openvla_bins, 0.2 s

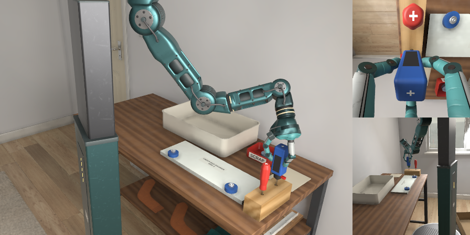R 369 145 1128, -1 92 40, -20 -39 90, 39, tips 0 -30 151, 26 15 151, -21 12 152. Base. Camera 1548, 1 -91 -41

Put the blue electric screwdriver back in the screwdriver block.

128 132 130 128 128 128 41 128 128 128 128 128 128 128 128 128 128 128 128
